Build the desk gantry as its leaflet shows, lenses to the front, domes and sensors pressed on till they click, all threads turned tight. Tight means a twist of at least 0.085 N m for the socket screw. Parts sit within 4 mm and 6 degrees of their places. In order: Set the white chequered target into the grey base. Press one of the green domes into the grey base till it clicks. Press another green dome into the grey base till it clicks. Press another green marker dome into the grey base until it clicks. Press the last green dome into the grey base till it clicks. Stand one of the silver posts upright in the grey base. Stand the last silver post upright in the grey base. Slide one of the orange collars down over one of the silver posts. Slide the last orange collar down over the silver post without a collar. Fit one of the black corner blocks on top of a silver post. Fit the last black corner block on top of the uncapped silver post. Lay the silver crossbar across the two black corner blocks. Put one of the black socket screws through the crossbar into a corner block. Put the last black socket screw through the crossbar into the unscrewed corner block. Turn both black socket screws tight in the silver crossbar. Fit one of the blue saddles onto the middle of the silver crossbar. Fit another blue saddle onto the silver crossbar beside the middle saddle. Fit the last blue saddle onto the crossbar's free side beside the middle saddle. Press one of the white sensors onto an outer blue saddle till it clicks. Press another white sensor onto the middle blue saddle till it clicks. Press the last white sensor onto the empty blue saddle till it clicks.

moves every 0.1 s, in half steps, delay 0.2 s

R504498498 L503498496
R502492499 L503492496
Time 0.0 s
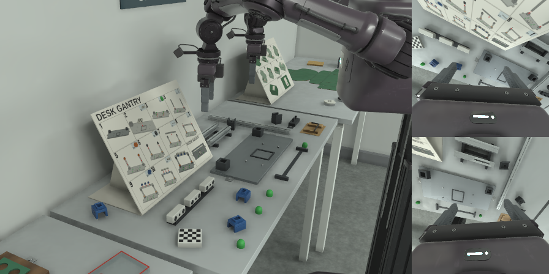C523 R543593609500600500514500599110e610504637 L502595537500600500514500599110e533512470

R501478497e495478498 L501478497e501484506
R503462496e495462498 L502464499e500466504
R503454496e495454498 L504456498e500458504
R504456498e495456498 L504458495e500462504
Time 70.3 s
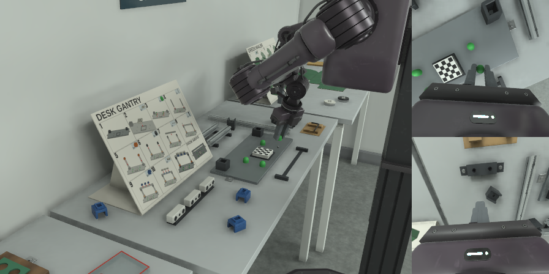C523 R583635670499600500454500411000e646531649 L569644589484595526584500554019e531573514

L502514499
L502508499
L501504497
L501502497
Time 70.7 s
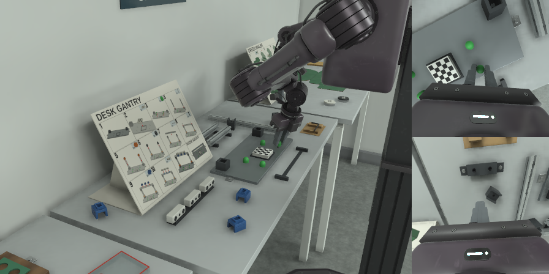C523 R583635670499600500454500411000e646531649 L569649589484595526584500554019e531574513

hold
hold
hold
L503502496
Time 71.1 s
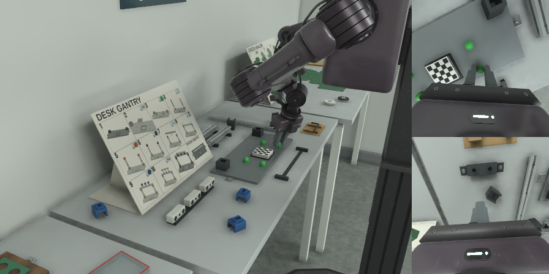C523 R583635670499600500454500411000e646531649 L569650589484595526584500554019e531574513

L501506497
L501506497
hold
hold
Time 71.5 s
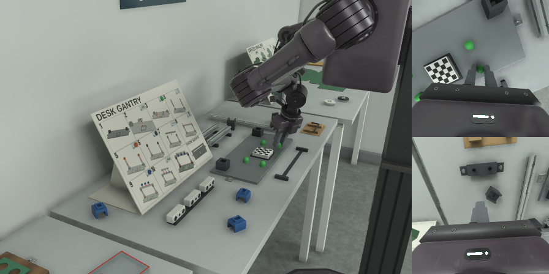C523 R583635670500600500454500411000e646531649 L569651589484595526584500554019e531574513

L501498497501500502510
L501498497501500502506
hold
hold
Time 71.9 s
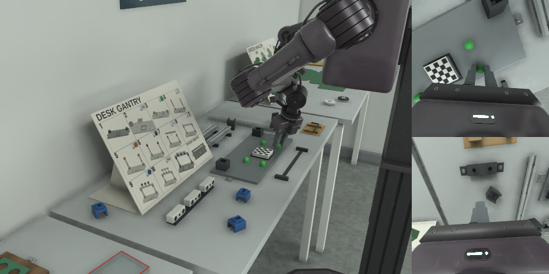C523 R583635670499600500454500411000e646531649 L569651589483595526584500554019e531574513

hold
hold
L501498497
L501494497499500498500
L501488497494500496500
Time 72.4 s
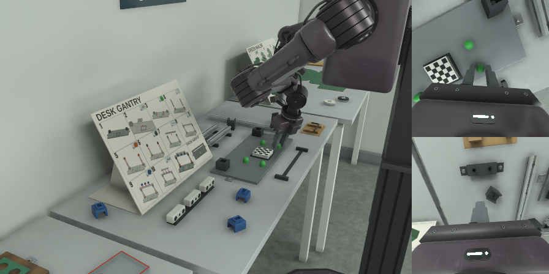C523 R583635670499600500454500411000e646531649 L569651589483595526584500554025e531575513

L501484497480500488500
L503484496469500480500e519476546
L502486495467500479500e516466553
L502490495473500482500e511462548
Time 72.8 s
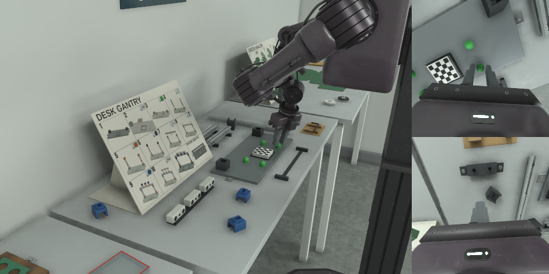C523 R583635670499600500454500411000e646531649 L569649589490598516584500554025e533574515

L503494496486500489500e507472530
hold
hold
hold
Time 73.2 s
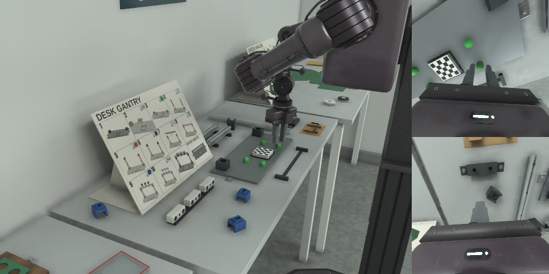C523 R583635670499600500454500411000e646531649 L569647589500600500584500554025e535567524

L501498497500500500475
hold
hold
hold
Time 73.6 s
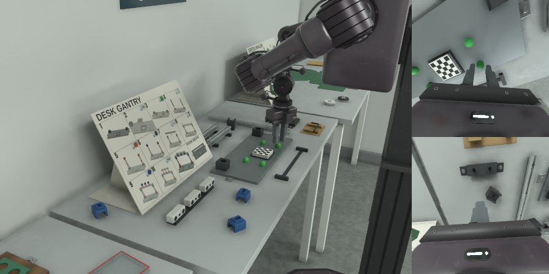C523 R583635670500600500454500411000e646531649 L569647588501600500584500554025e535567524

hold
hold
L501500497
L501506497
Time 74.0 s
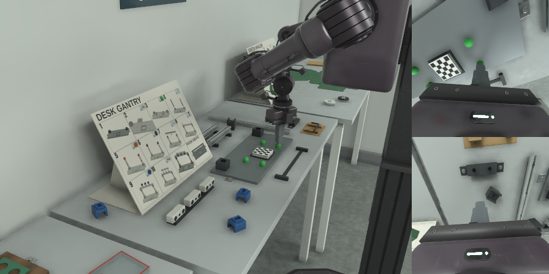C523 R583635670500600500454500411000e646531649 L569647588501600500584500554000e535567524

L501512497e499492507
L501514497e498488510
L500520496e502494508
L500526496
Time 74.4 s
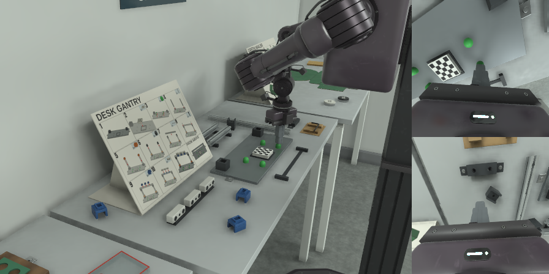C523 R584635670499600500454500411000e646531649 L569648589500600500584499554000e534566525

L500532496
hold
hold
L500522496
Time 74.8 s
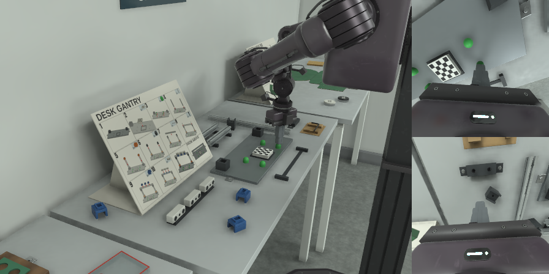C523 R584635669499600500454500411000e646531649 L569648589500600501584500554000e534565526

L500514496
L500504496
L500496496e496490505
L501494497e496486506
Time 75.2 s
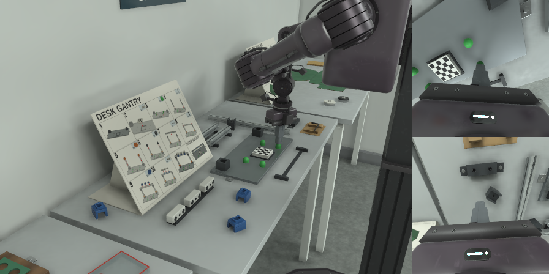C523 R583636670500600500454500411000e646531649 L569648589500600500584500554000e534565526

hold
hold
L500498496
R501498497500500500540
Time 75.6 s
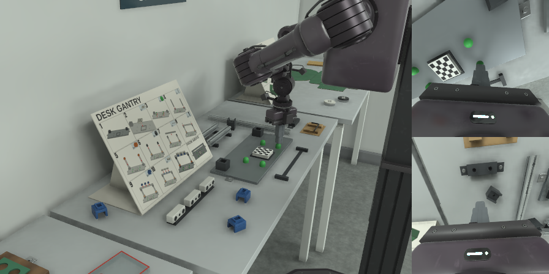C523 R583635670499600500454500411000e646531649 L569648589500600500584500554000e534563526

R501500497500500500540 L496492493501498502500
R501500497500500500540 L490486485501496502500e485486497
R501498497500500500540 L478484471500494500500e465472489
R498498496501500502540 L466482455500490500500e451464478
